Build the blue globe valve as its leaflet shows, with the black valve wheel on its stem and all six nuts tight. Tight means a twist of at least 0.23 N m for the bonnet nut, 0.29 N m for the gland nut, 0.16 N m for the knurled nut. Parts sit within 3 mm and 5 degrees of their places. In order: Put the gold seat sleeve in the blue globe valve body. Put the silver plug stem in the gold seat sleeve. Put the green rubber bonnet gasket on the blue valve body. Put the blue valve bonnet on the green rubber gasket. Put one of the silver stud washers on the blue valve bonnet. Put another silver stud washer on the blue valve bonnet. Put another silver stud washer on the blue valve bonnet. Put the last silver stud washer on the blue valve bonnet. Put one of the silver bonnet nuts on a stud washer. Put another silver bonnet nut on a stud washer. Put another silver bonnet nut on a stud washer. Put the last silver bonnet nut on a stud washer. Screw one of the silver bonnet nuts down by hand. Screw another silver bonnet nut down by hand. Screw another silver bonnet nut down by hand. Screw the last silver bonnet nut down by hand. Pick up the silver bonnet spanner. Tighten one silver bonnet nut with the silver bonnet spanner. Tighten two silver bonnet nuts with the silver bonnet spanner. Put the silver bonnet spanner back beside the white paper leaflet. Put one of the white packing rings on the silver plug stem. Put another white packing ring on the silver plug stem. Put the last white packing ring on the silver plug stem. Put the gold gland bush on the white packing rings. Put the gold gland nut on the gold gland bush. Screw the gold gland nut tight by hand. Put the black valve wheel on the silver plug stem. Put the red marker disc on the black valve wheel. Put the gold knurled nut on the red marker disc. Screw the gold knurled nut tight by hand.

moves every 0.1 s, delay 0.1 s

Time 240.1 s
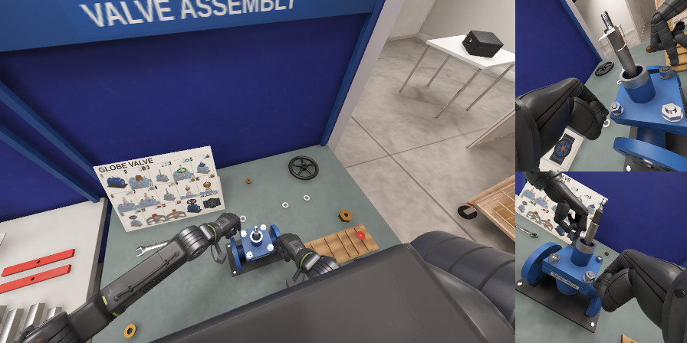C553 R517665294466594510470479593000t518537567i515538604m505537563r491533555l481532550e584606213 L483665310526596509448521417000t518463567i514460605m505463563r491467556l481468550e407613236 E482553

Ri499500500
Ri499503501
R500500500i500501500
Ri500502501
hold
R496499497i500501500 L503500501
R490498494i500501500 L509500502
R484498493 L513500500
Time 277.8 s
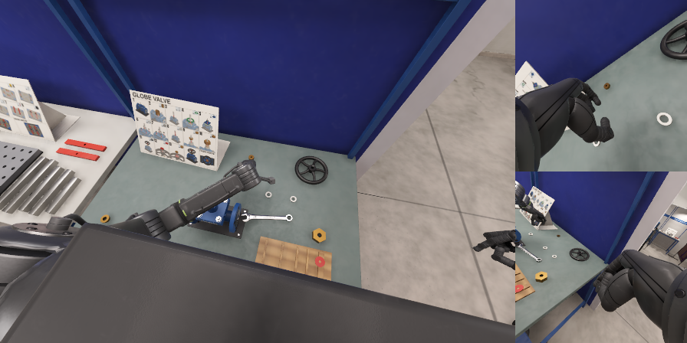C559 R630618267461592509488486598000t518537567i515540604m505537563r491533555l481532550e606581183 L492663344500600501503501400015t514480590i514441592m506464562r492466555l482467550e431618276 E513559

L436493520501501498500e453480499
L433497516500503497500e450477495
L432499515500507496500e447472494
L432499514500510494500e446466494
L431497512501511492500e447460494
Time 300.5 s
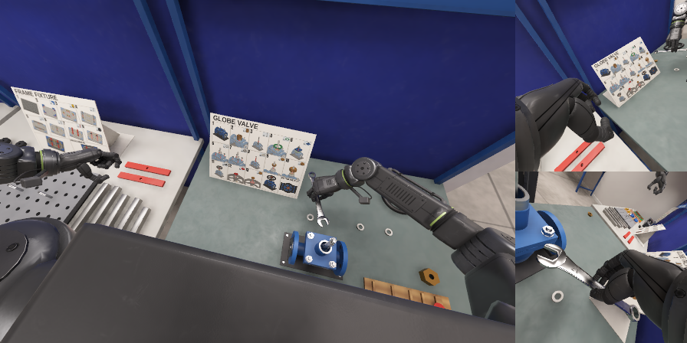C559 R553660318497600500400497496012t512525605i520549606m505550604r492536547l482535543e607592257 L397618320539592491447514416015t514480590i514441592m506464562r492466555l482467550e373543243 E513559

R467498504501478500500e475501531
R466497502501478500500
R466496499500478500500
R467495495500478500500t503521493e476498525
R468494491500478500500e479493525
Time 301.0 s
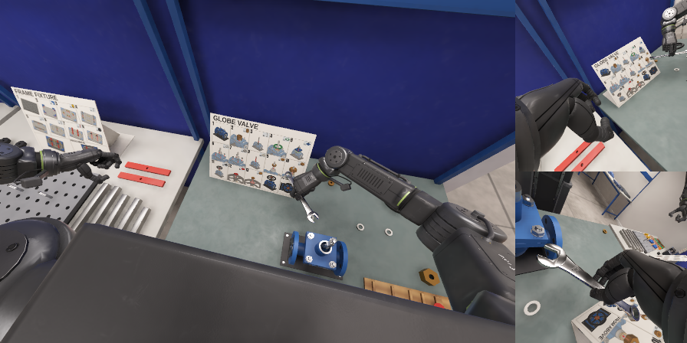C559 R538660319497600499407497463013t512525605i520549606m505550604r492536547l482535543e596593270 L397619320539592491447514416015t514480590i514441592m506464562r492466555l482467550e373543243 E513559

R471493486500478500500e483489523
R474491481500478500500e486488520
R478490476500478500500e490487517
R481489473500478500500e493486516
R484490470500478500500e494485515
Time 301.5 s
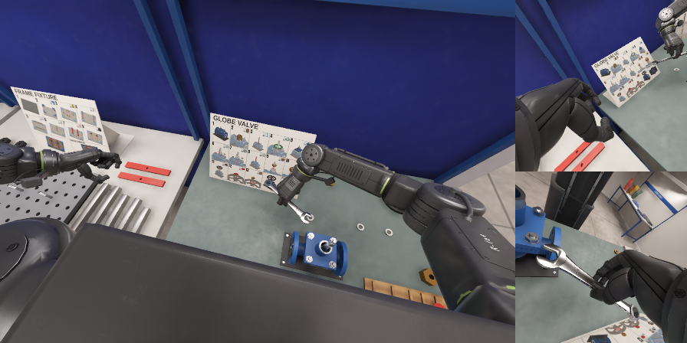C559 R526656312498600499425498434013t512525605i520549606m505550604r492536547l482535543e589589279 L397619319539592491447514416015t514480590i514441592m506464562r492466555l482467550e373543243 E513559

R486491469500478500500e493485515
R488495469499478500500e491486514
R489500470499479500500e488488514
R490507475499482500500e485491513
R492511480499486501500e484494511
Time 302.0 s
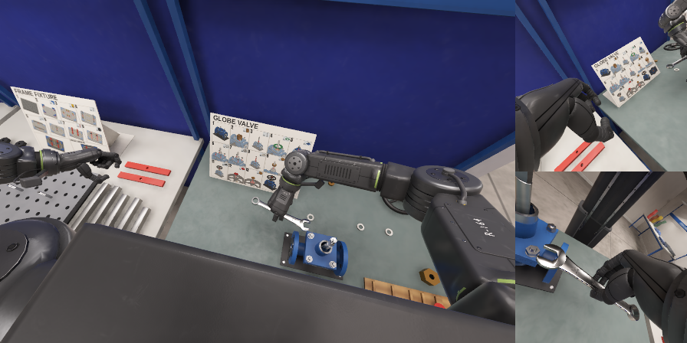C559 R519654299499600498451498413013t512525605i520549606m505550604r492536547l482535543e586583285 L397618320539592491447514416015t514480590i514441592m506464562r492466555l482467550e373543243 E513559

R495513486500490500500e486497508
R497513489500493500500e488499506
R499511493500496500500e491501503
R500509496
R501507498
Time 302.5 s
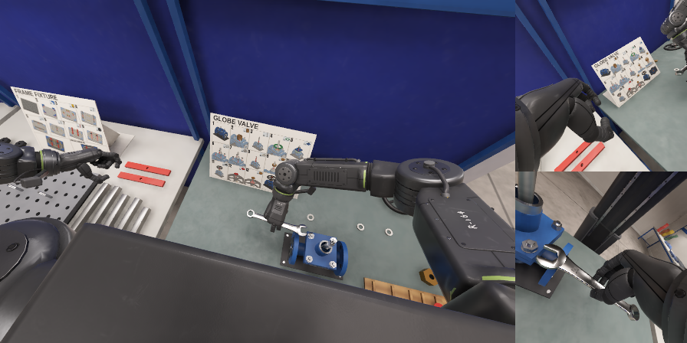C559 R517660294499600497463497407013t512525605i520549606m505550604r492536547l482535543e581582288 L397618319539592491447514416015t514480590i514441592m506464562r492466555l482467550e374543243 E513559

R501505498
R500503498
hold
hold
R501500499
hold
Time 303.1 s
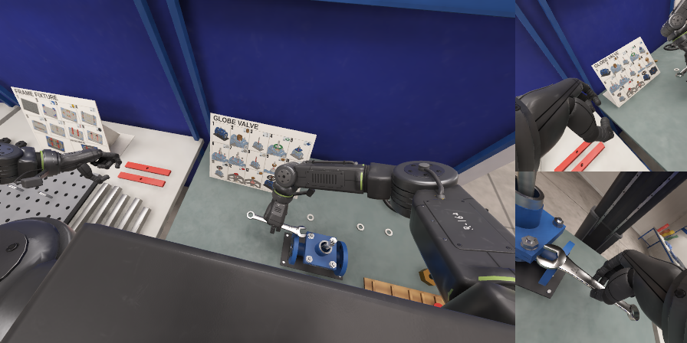C559 R517663294499600497463497407013t512525605i520549606m505550604r492536547l482535543e580583288 L397619320539592491447514416015t514480590i514441592m506464562r492466555l482467550e373543243 E513559

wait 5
R501498498
hold
hold
hold
R501500499
R503500499500502500500
R504500499500504500500
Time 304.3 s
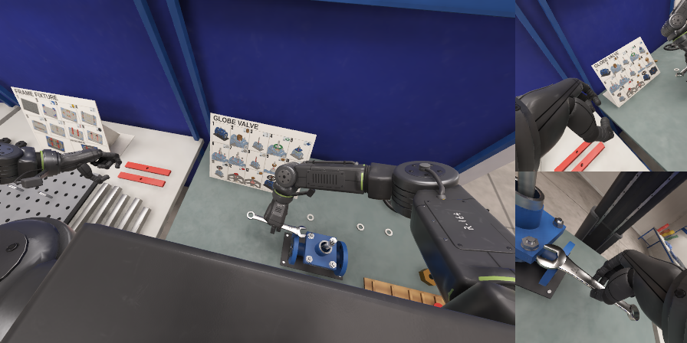C559 R517663294499600497463497407013t512525605i520549606m505550604r492536547l482535543e580583288 L397619320539592491447514416015t514480590i514441592m506464562r492466555l482467550e373543243 E513559

R505500499500505500500
R506501499500506500500
R506501498500506500500
R506501498500506500500
R505500498
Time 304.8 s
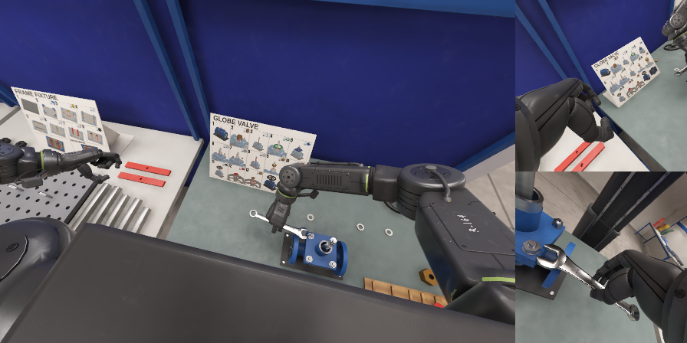C559 R519663294499600497456497410013t512525605i520549606m505550604r492536547l482535543e583583287 L397619320539592491447514416015t514480590i514441592m506464562r492466555l482467550e373543243 E513559

R505500499
R503500497500499501500
R501500494500497500500
R500499492500496500500t503520493i498488495m499494498
R500499492500494500500
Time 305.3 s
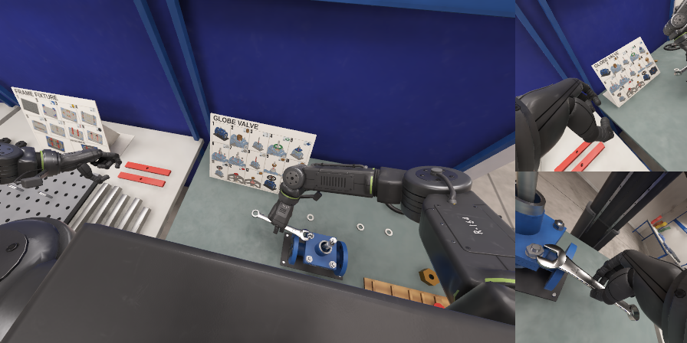C559 R520664293499600497454497411013t512525605i520549606m505550604r492536547l482535543e584584286 L397619320539592491447514416015t514480590i514441592m506464562r492466555l482467550e373543243 E513559

R499499492500493500500
R499499492500492500500m500493497
R499499492500492500500
R500499492500492500500
R501499492500493500500
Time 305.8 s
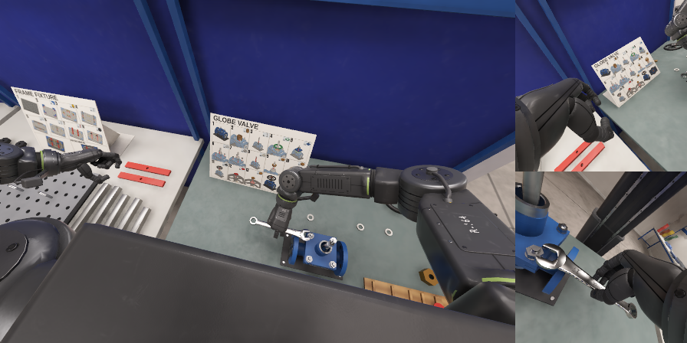C559 R520664290499600497464497407013t511525605i521549606m505551605r492536547l482535543e583584286 L397619320539592491447514416015t514480590i514441592m506464562r492466555l482467550e373543243 E513559

R501499492500492500500
R501499492500492500500e495497504
R501499493500494500500
R503499496
R504499499500499500500
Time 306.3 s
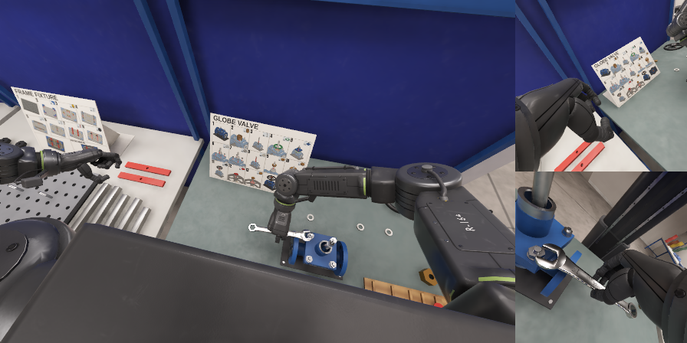C559 R520664287500600497475497403013t511525605i521549606m505551605r492536547l482535543e581583287 L397619320539592491447514416015t514480590i514441592m506464562r492466555l482467550e373543243 E513559

R505500500
R505500500
R506499500t505521493m500492496
R506499500
R506499500
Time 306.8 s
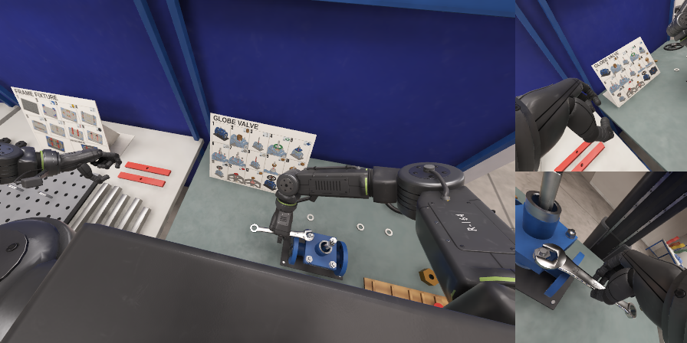C559 R522664288500600497475497403013t511525605i521549606m505551605r492536547l482535543e582583287 L397619320539592491447514416015t514480590i514441592m506464562r492466555l482467550e373543243 E513559

R505499500
hold
hold
hold
R501500499500501500500
R502500502499504501500
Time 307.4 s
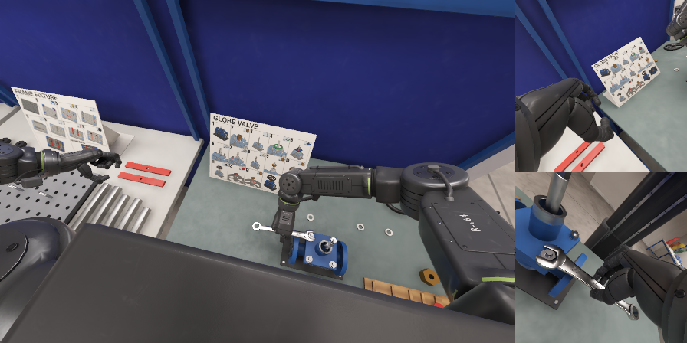C559 R523664288500600497475497403013t512525605i521549606m506550604r492536547l482535543e584582287 L397619320539592491447514416015t514480590i514441592m506464562r492466555l482467550e373543243 E513559

R502499504498506501500
R502499506498508501500
R502499506498509500500
R503499506499509500500t504521492i497487495
R503499506500509500500
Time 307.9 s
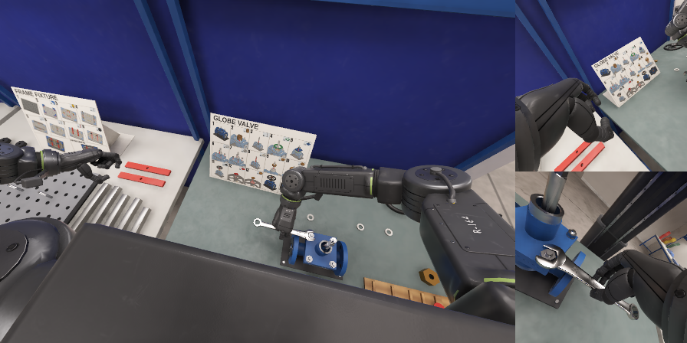C559 R524664290498600494467494406013t512525605i521549606m506550604r492536547l482535543e585583286 L397619320539592491447514416015t514480590i514441592m506464562r492466555l482467550e373543243 E513559

R503499506500509500500
R504500506500509500500t504522492i497485494m499491496
R504500506500509501500t504523492m499490496
R504500506501509501500t504523491
R504499505501509500500e507497498
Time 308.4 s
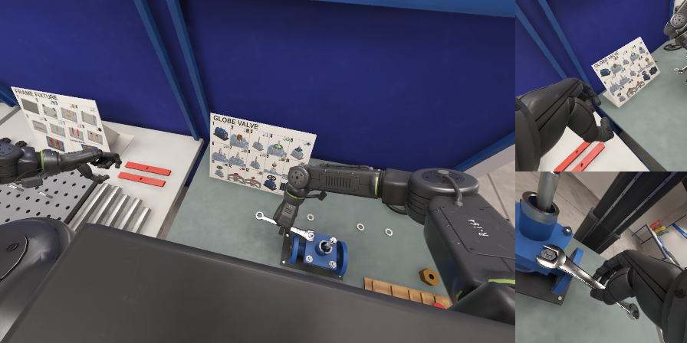C559 R525664293498600494454494411012t512525604i521550606m506551604r492536547l482535543e587584284 L397619320539592491447514416015t514480590i514441592m506464562r492466555l482467550e374543243 E513559

R504499505500509500500t504522492m499491496e505497499
R504499505500509500500
R505499506500509500500t504521493i496486494
R505499506500509500500t504520493
R505499506500509500500
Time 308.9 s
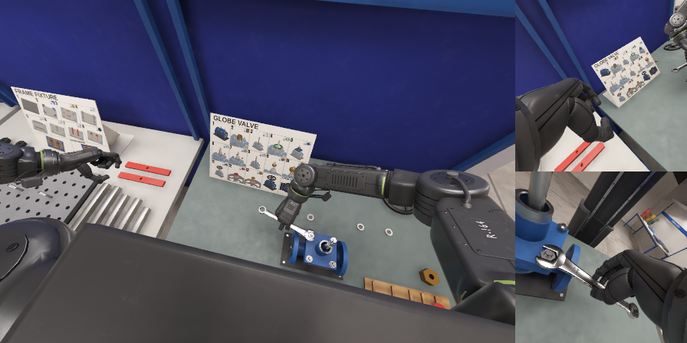C559 R526663296497600495442494419012t512525604i521550606m505551605r492536547l482535543e590583283 L397619320539592491447514416015t514480590i514441592m506464562r492466555l482467550e374543243 E513559

R505500505500509500500
R505500505500509500500
R506500505501509500500
R506499505501509500500
R506499505500509500500
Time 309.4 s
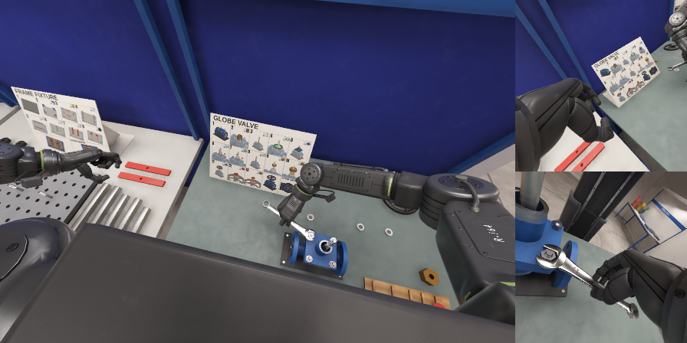C559 R528664298496600495432494427012t512525604i521550606m505551605r492536547l482535543e593583281 L397619320539592491447514416015t514480590i514441592m506464562r492466555l482467550e374543243 E513559

R506499505500509500500
R507499505500509500500
R507499504501509500500
R507499504500509500500
R507500504500509500500
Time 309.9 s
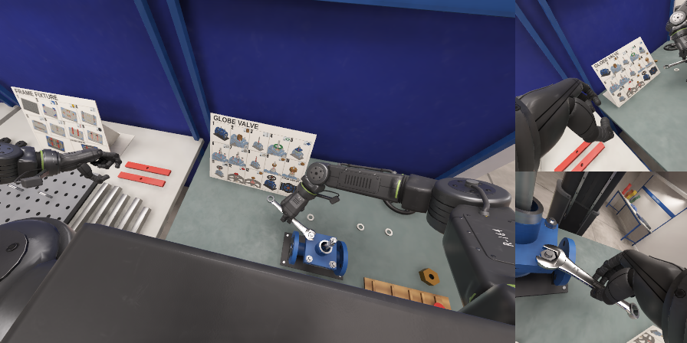C559 R530663301496600496422494437012t512525604i521550606m505551605r492536547l482535543e596583279 L397619320539592491447514416015t514480590i514441592m506464562r492466555l482467550e374543243 E513559

R507500504500509500500t505521492i496485493m500490495
R508499504500509500500e507497496
R508499504501509500500t505522492i497484494e507496497
R508499504501509500500t505523491i497483493m499488494
R508500504501509500500t506525490i496482492m499487494
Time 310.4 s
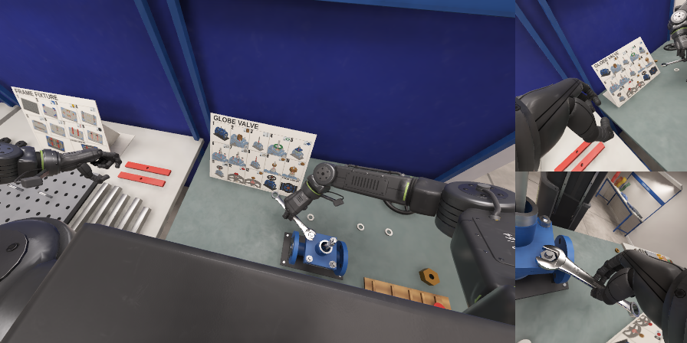C559 R532663303495600496414494449012t512526604i520550606m506552605r492536547l482535543e599582277 L397618320539592491447514416015t514480590i514441592m506464562r492466555l482467550e374543243 E513559

R509499504500510500500t505523491
R509499504500510500500i499482493
R509499504500509500500t506525489m498487493
R509500503500509500500i502481492m498486493
R499500498500499500500t505525490
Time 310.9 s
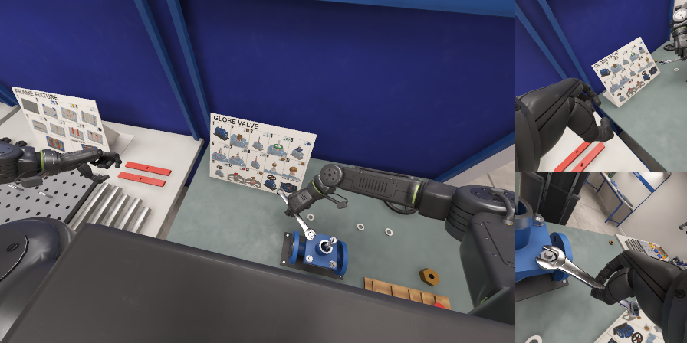C559 R534663305495600497408494461012t512526604i515551606m506552605r492536547l482535543e602582274 L397618320539592491447514416015t514480590i514441592m506464562r492466555l482467550e374543243 E513559

hold
hold
hold
hold
R501499498
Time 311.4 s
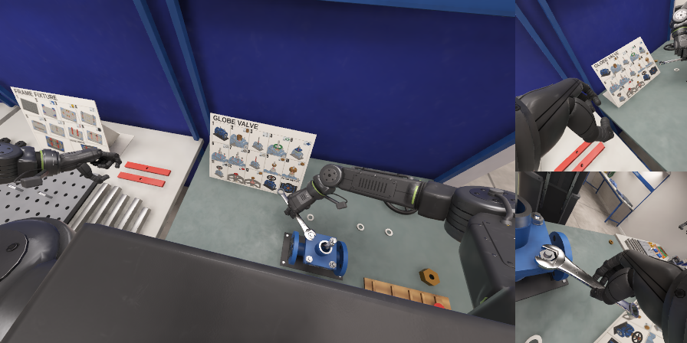C559 R534663304495600497408494460012t512525605i521549606m505551604r492536547l482535543e601582274 L397618319539592491447514416015t514480590i514441592m506464562r492466555l482467550e373543243 E513559

R501499498500501500500t504523491i496486494m500490495
Rt504521492m500491495
Rt504520493i497487495m500491496
Rt504520493m500492496
hold
hold
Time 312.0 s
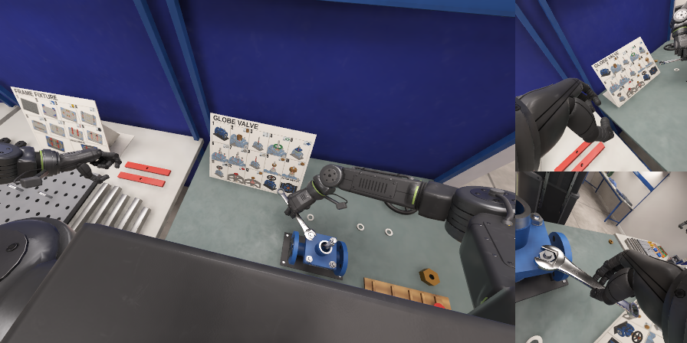C559 R534663304495600497408494461012t512525605i521549606m506551604r492536547l482535543e602582274 L397618319539592491447514416015t514480590i514441592m506464562r492466555l482467550e373543243 E513559

R507499501501506501500
R513499503501512501500
R512499503501511501500
Ri496485494m498489495
R506500501500502500500t504519493i496483493m498487494
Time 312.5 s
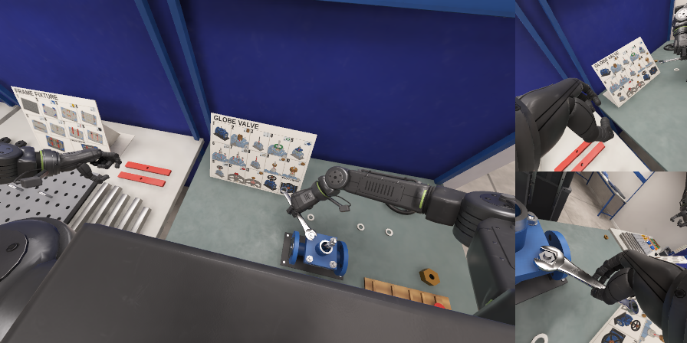C559 R536663305494600498405493471012t512527604i521551606m506553605r492536547l482535543e605582271 L397619320539592491447514416015t514480590i514441592m506464562r492466555l482467550e374543243 E513559

Rt505520493m499486494
Rt505521492i496482492m500486493
Rm499486493
Rt505520492i493482492
R506499500501501500500t504519493m498487494
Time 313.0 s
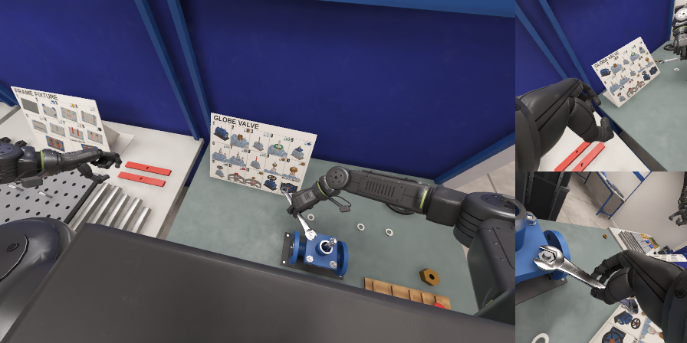C559 R536663305493600498404493472012t512527604i525550606m506553605r492536547l482535543e605582271 L398619320539592491447514416015t514480590i514441592m506464562r492466555l482467550e374543243 E513559

R510499502501506500500
R513499504500512500500t506522492m499485493
R512500504500511500500t507524490i500480491m499484492
hold
hold
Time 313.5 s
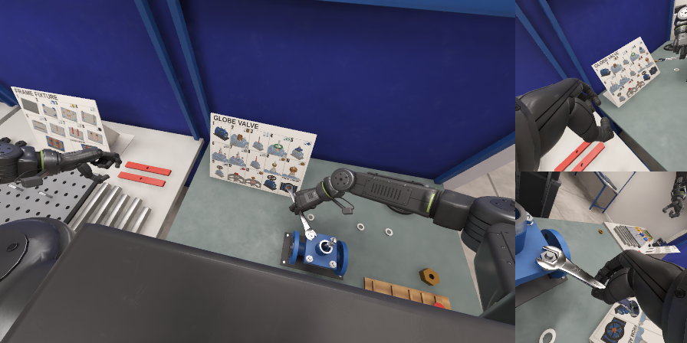C559 R539663306493600499402493482012t511527604i518551606m505553605r492536547l482535543e607582269 L397618320539592491447514416015t514480590i514441592m506464562r492466555l482467550e374543243 E513559

hold
Rt505523490
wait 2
R505500500500502500500t505522491
R508500500500505500500
R510499501500508500500
R511499501500509499500
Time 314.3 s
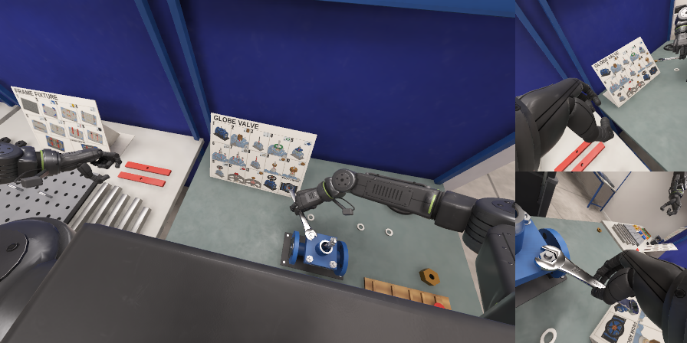C559 R539663306493600499401493484012t512527604i520551606m505553605r492536547l482535543e608582268 L398619320539592491447514416015t514480590i514441592m506464562r492466555l482467550e374543243 E513559

R512500501501509499500t505521492i497481492e507494496
R512500501501509500500
R512500500500509500500m499484492
R513499500500510500500
R513500500500510500500t506520492
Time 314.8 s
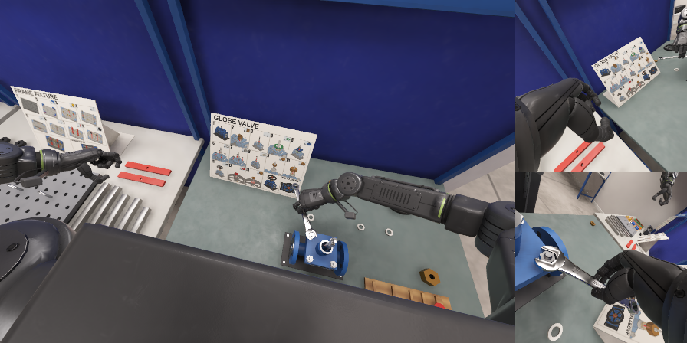C559 R542663307493600500400493497012t511527604i519551606m505553605r492536547l482535543e611580265 L398618320539592491447514416015t514480590i514441592m506464562r492466555l482467550e374543243 E513559

R513500500500510500500
R513500499500509500500
R513500499500509500500
R513500499500510499500
R514500498500510499500
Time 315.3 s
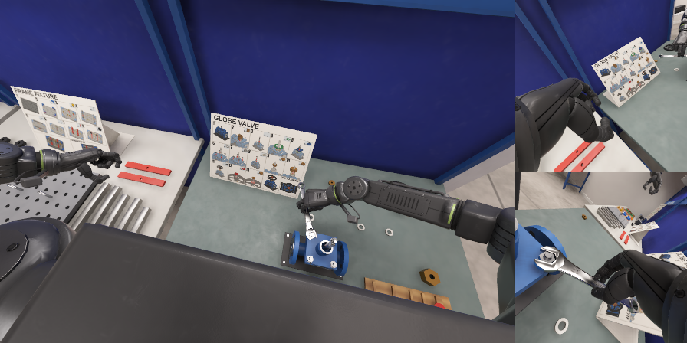C559 R545663307493600501401492511012t512528604i519552606m506554605r492536547l482535543e614579262 L398618320539592491447514416015t514480590i514441592m506464562r492466555l482467550e374543243 E513559

R500499499500498500500
R498500499
hold
Rt505523491
hold
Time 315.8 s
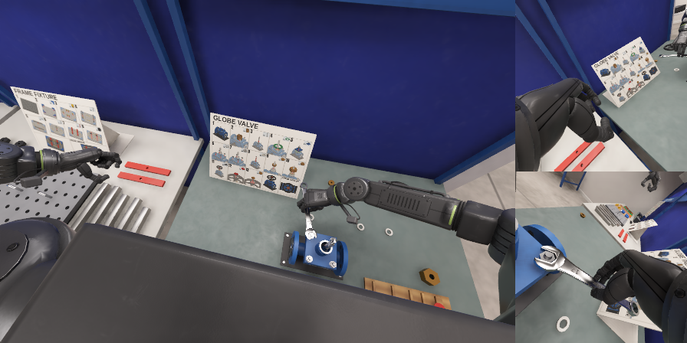C559 R545663307493600500401493512012t512526604i519550606m506552604r492536547l482535543e613579262 L397618319539592491447514416015t514480590i514441592m506464562r492466555l482467550e373543243 E513559

hold
R501499498501501500500
hold
hold
hold
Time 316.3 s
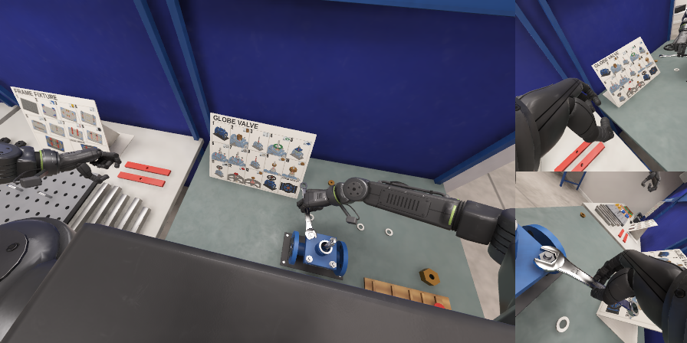C559 R544663307493600501401493513012t511526604i519550606m506551604r492536547l482535543e613579262 L397618320539592491447514416015t514480590i514441592m506464562r492466555l482467550e373543243 E513559

Rt506522492i498483493m499486493
hold
hold
R510500497499507499500t504521493i496485494m498488494
R516499496499512499500t504521493i495486494
R516499497499511499500t504519494i495486494m498488494
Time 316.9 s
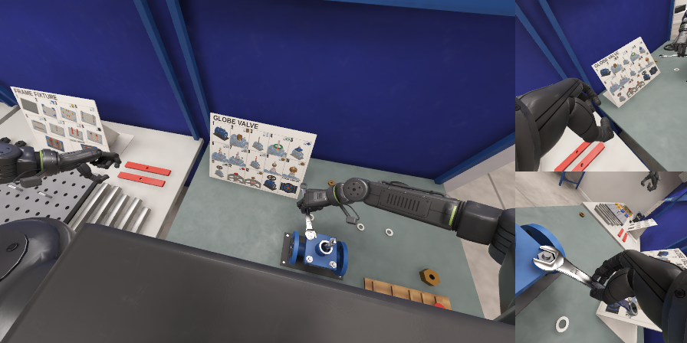C559 R545663307493600501401493515012t512525605i522549606m506551604r492536547l482535543e613579261 L397618319539592491447514416015t514480590i514441592m506464562r492466555l482467550e374543242 E513559

R513500497t505514496i496485494m499487494
Rt505512496i497482493m499485493
Ri496481492m499482492
Rm499482491
Rt505513495i495480492
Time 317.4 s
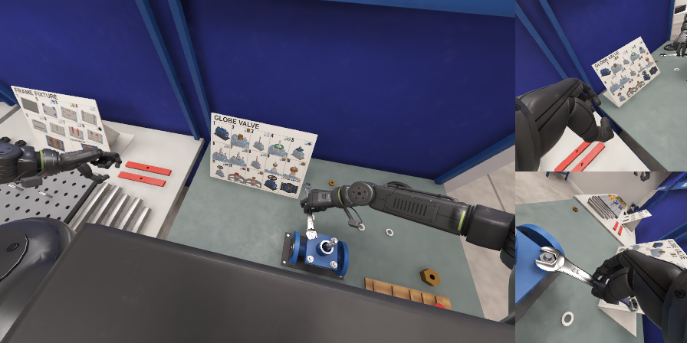C559 R548663307494600501403494524013t512529604i522552607m504555606r492536547l482535543e616578259 L398618319539592491447514416015t514480590i514441592m506464562r492466555l482467550e374543242 E513559

Rt505517494i496479491m501481490
Rt506521492i497477490m501480490
R508500499500503499500t506523490i499476489m501479489
R510500499500505500500t506524490i500475489
Rt505522491i497476489
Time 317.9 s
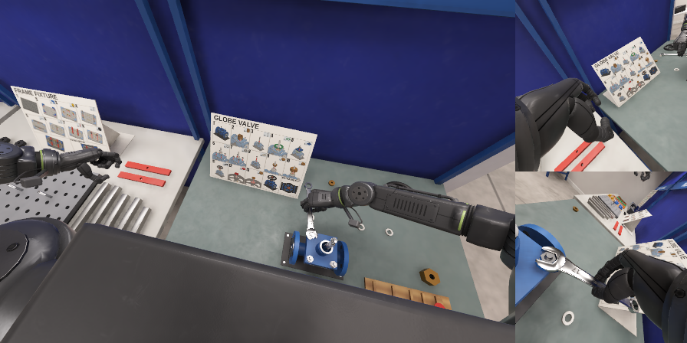C559 R548663307494600501403494524012t512529604i519552606m507554605r492536547l482535543e616578259 L398618320539592491447514416015t514480590i514441592m506464562r492466555l482467550e374543243 E513559

R509500497500503500500t505521491
Rt505520492i497478491m497480490
R508500498500501499500t504524489i496482493m498485494
R508500498t504523490m496486495
Rt504521490i500482493
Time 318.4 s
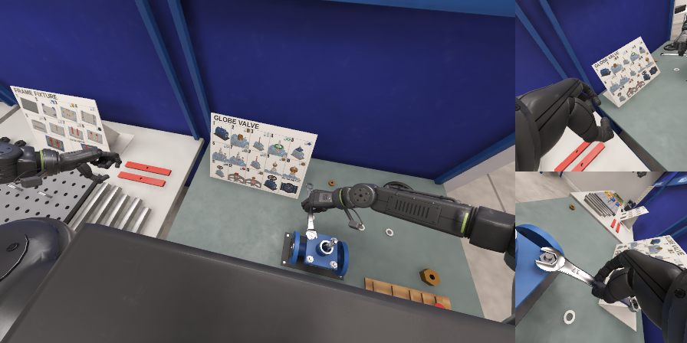C559 R549663307494600501404494528012t511529604i517553607m509555605r492536547l482535543e617577258 L398618319539592491447514416015t514480590i514441592m506464562r492466555l482467550e375543242 E513559

Rt504518492m497484493
Rt504515494i497482494
R505500499500503500500t502505498i498493497m500494497
R505500498500506500500t502505498i498495498m500497499
R504499498500507500500t500489505i500504501m501505503r500498509l501498507
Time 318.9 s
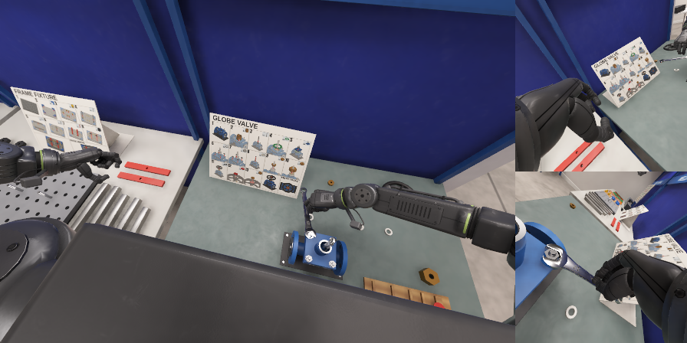C559 R550663307494600501404494529000t513541599i520543604m505545602r492536547l482535543e615577259 L397618320539592491447514416015t514480590i514441592m506464562r492466555l482467550e373543243 E513559

Ri501505501m500504503r500498508
hold
hold
Rt500497500i500502500m500501500r500500501
Rt500492500i500507500m500507500
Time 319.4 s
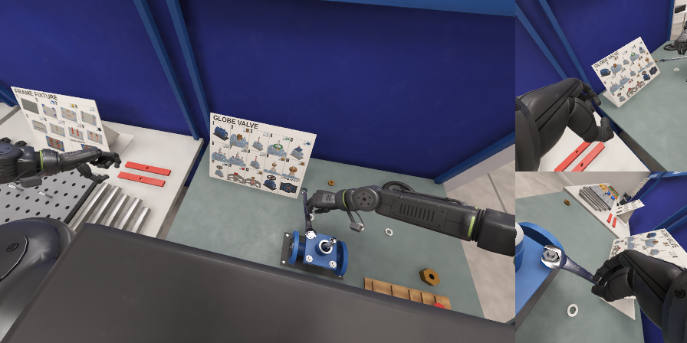C559 R551663307494600501406494535005t513531604i520549605m505549605r492534555l482533550e617576258 L397618320539592491447514416015t514480590i514441592m506464562r492466555l482467550e373543243 E513559

Rt500490500i500510500m500510500
hold
hold
hold
hold
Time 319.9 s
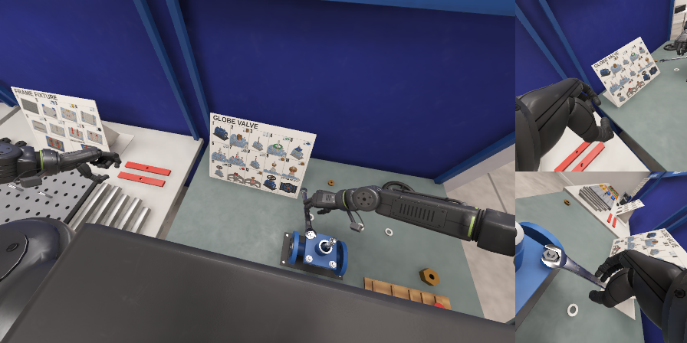C559 R551663307494600501406494535026t513521604i520559605m505559605r492534555l482533550e617576257 L397618320539592491447514416015t514480590i514441592m506464562r492466555l482467550e373543243 E513559

R499500500498496500500
R496501502494490500500
R493501503491486500500
R491501504490484501500
R491500504490484501500
R491501504490484501500
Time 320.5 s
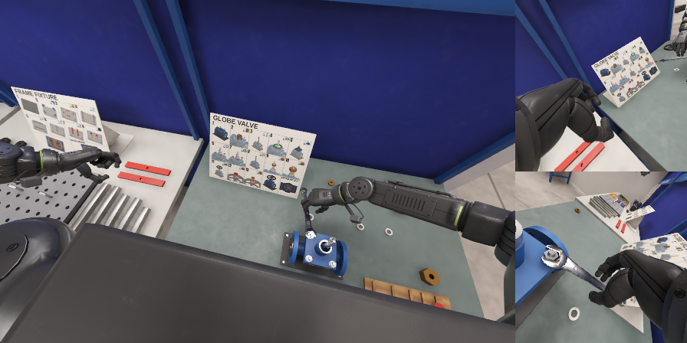C559 R549664307495599491402497522026t513520604i520559605m505559605r492534555l482533550e613579262 L397618320539592491447514416015t514480590i514441592m506464562r492466555l482467550e373543243 E513559

R492503502492486500500
R493507500494490500500
R496510499
R499511498
R501508497
